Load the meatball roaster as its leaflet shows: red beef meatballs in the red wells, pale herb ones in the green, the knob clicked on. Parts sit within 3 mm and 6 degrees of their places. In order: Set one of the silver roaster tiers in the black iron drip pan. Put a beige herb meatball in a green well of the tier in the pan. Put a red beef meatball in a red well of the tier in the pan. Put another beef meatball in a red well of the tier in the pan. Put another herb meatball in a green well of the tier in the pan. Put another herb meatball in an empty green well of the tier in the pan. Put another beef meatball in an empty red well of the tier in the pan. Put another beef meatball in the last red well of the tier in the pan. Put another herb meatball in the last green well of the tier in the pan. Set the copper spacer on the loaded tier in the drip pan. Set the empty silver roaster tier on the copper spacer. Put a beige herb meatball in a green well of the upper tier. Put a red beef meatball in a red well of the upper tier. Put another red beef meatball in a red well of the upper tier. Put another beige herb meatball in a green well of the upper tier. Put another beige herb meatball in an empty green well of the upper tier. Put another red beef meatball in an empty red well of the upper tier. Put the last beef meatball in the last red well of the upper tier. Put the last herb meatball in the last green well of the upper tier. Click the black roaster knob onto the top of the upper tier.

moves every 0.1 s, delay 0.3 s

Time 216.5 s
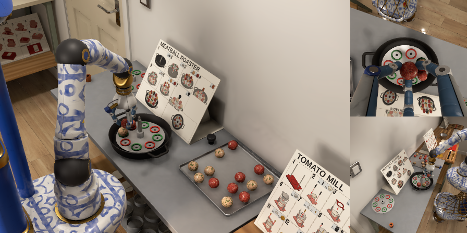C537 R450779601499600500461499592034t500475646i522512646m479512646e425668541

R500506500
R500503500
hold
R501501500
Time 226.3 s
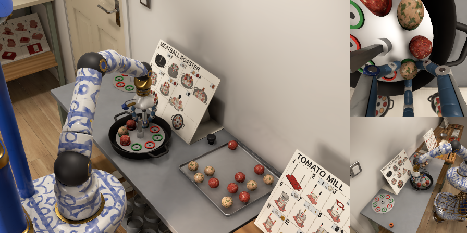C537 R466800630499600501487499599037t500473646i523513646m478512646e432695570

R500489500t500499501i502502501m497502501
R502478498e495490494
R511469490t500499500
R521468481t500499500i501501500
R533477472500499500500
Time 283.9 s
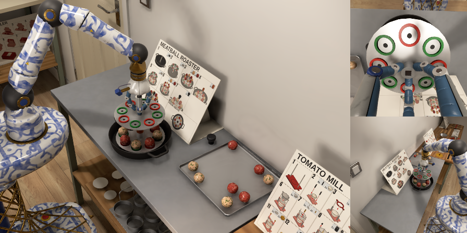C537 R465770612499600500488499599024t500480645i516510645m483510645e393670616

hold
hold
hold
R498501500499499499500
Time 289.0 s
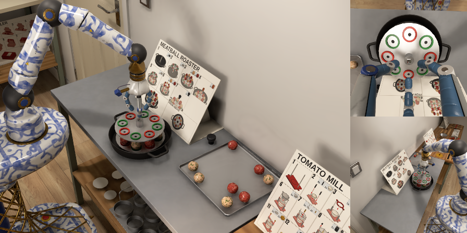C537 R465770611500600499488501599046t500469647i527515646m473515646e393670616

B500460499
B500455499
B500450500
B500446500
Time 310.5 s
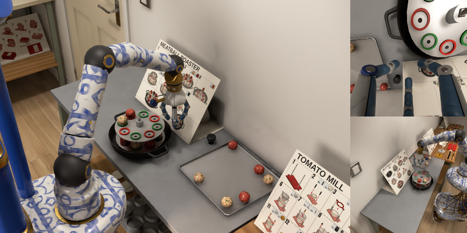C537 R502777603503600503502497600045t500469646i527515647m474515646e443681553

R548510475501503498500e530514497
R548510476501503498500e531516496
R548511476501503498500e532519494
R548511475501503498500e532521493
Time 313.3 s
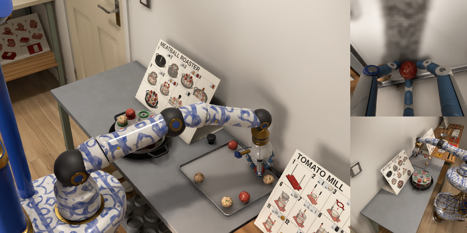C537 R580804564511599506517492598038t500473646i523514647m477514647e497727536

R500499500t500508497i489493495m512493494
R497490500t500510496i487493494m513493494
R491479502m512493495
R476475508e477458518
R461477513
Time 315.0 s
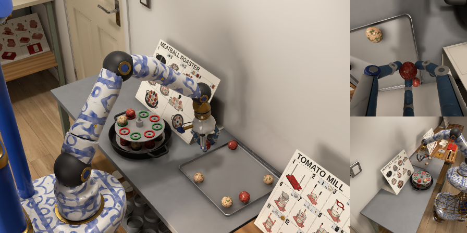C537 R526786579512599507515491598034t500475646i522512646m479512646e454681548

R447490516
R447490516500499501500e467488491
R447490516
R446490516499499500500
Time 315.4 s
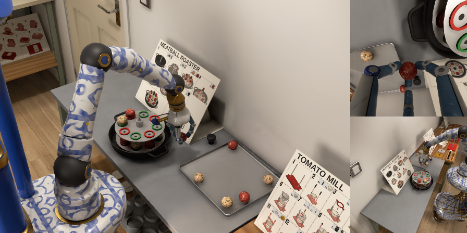C537 R503782586512599507514492599034t500475646i521512646m479512646e439673545

R447490515499499500500
R448490515
R452491514
R456492513
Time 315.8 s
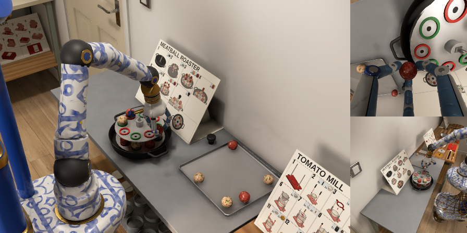C537 R484778591512599507513491599034t500475646i521512646m479512646e426668541

R463493511500499501500
R470494509
R479495507
R485497505e492501500
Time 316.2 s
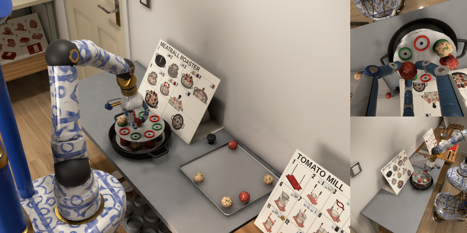C537 R460774598512599507512492599034t500475646i521512646m479512646e418666536

R492500502
R497502501
R501503500
R501502500
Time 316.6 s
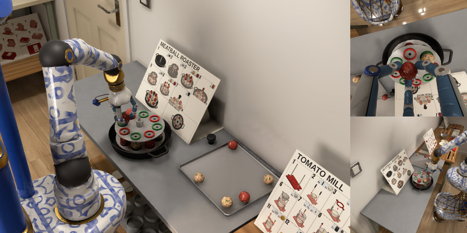C537 R450772601512599507512492599034t500475646i521512646m479512646e414666534

R500502500
hold
hold
hold
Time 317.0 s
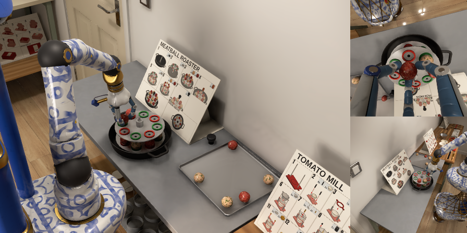C537 R449773601511599507511492599034t500475646i521512646m479512646e413666535

hold
R500511500i488493495m513494495
R499521501
R499525501
R499523500t500507497i491495496m509496496
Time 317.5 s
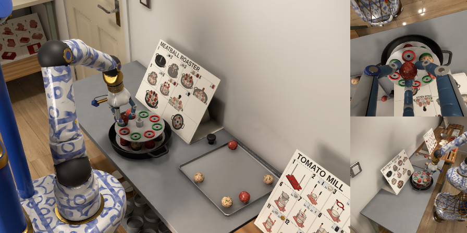C537 R449773601511599507511492599034t500475646i521512646m479512646e413666535

R500516499t500502499i497498499m503498499
R500508500500499500500t500499500i500501500m499500500
Rt500499500i501501500m499500500
Rt500498500i501501500m498501500
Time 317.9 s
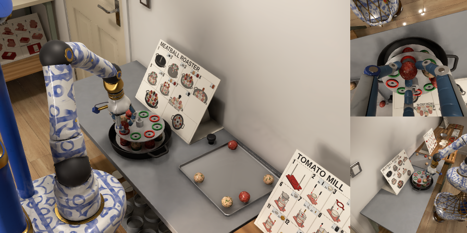C537 R449783602511599507512492599034t500475646i522512646m479512646e413669541

Rt500498500i502501500m498501500
Rt500497500i502501500m498502500
Rt500498500i503501500m497502500
R500498500i502501500
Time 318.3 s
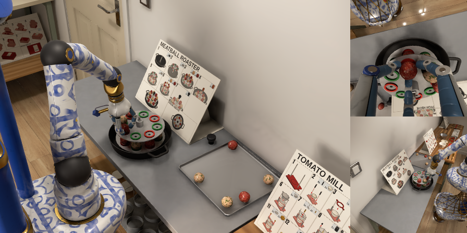C537 R449785602511599507511492599037t500473646i523513647m477513647e413670542

R500488500
R502477498t500499501i501501500
R513471489
R525473480
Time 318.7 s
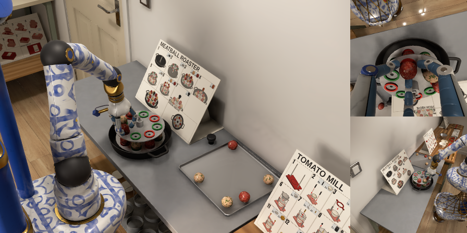C537 R449785602511599507511492599044t500470646i526514647m474515647e413670542

R536484471499498501500
R541496466498496502500
R543504465498495502500e517497494
R543508465499496501500e516500499
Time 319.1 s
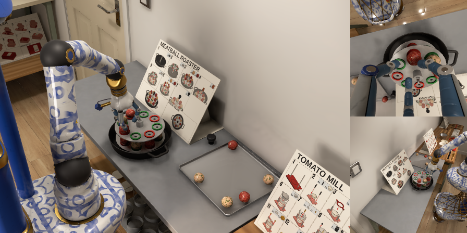C537 R454774598511599507511491599046t500469647i527515647m474515647e416665534

R543510465499496501500
R543511465499496501500
R543511465499497501500
R543511465499497501500
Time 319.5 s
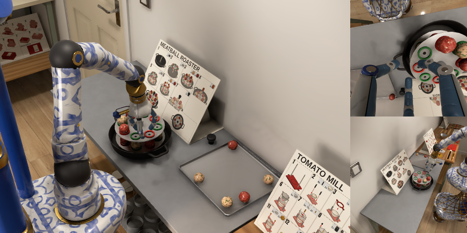C537 R472775583508599506505493600046t500469647i527515647m474515647e424663530

R543511465499496501500
R543511465499496501500
R543511465499497501500
R543511465499497501500e531513508
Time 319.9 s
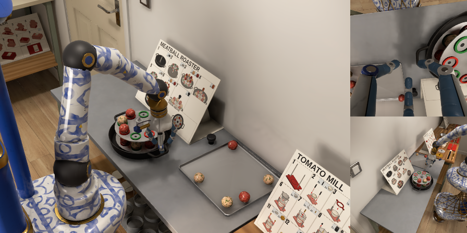C537 R490779568506600505500495600046t500469647i527515647m474515647e434665532

R544511465499496501500
R544511465499496501500
R543511465499497501500
R543511465499497500500
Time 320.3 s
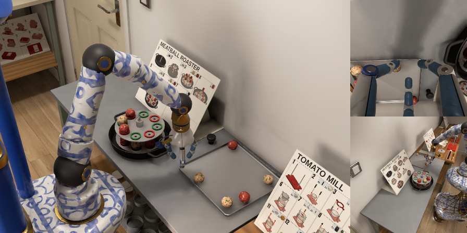C537 R509784554503600504494496600046t500469647i527515647m474515647e447669534

R543511465499496500500
R543510465499496501500
R539509468499497500500e532522493
R533508473499498500500
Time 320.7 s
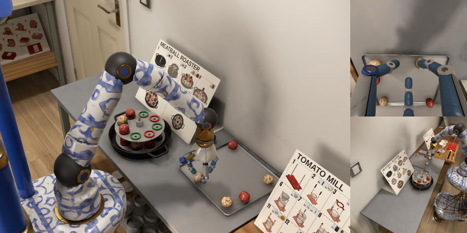C537 R527789539501600502489498599046t500469647i527515647m474515647e463676534

R522506482
R512503490500499499500
R505501496
hold
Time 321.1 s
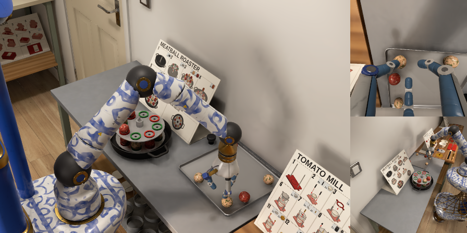C537 R544793526499600501484499599046t500469647i527515647m474515647e477686531

R501500500
hold
hold
hold
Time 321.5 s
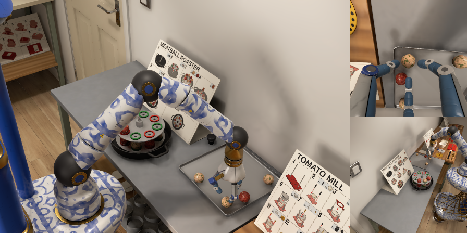C537 R547794523499600501483499599046t500469647i527515647m474515647e479688529

R499508499
R498516498
R498521499
R499520500t500504500i497499500m503498500
R499515500t500506500i495498500m505497500
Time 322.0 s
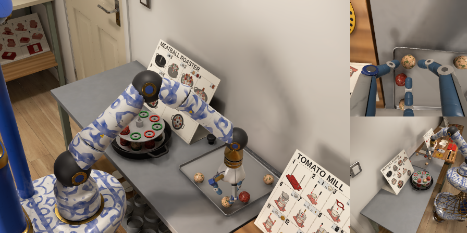C537 R547797523499600500483499599046t500469647i527515647m474515647e480688530

R500509500500500500500t500506500
Rt500505500i496497500m505497500
Rt500502499i498499499m502499499
Rt500506497i493496497m507496497
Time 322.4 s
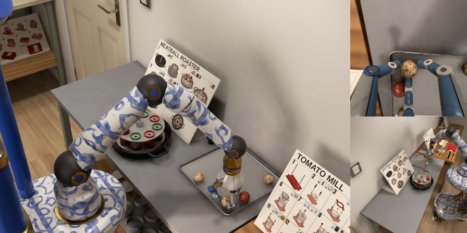C537 R547804523499600500483499599038t500473647i524514647m477513647e483691530

Rt500509496i489493495m511494495
R500499500t500507497i492495496m509495496
R498490502t500506498i492495497
R495480506m508495497
R486476519e480484510
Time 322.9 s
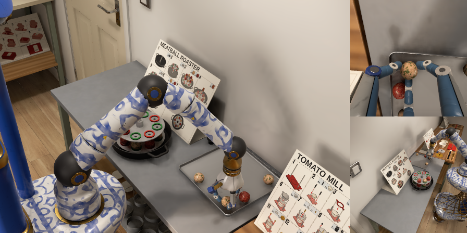C537 R547804523499600500483499599034t500476646i522513646m479513647e483692530

R476477532
R470481541
R469485543t500508497i490495496m510494496
R468488544500501501500t500509497i489494496m511494495
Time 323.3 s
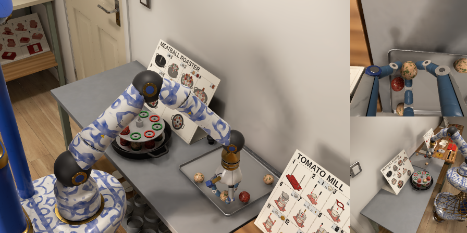C537 R544798526499600501483499599033t500476646i522513646m479512646e478687531

R468489544t500508497i490495496m510494496e471490516
R468490544t500506498i493496497m508495497
R468490544
R468490544499501500500
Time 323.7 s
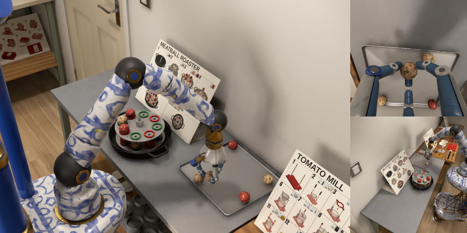C537 R531791544500600501484499599033t500476646i522513646m479512646e466680537

R467490544
R467490544e476497512
R468490543e477499512
R468491544
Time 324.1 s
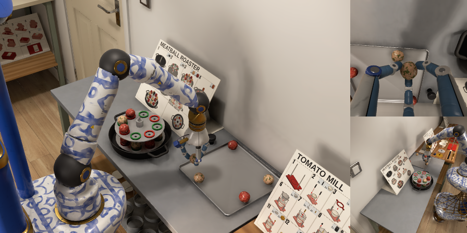C537 R517787562500600500485500599033t500476646i522513646m479512646e454677543

R468490544500501501500
R468490544
R468490544
R468491544e482505513
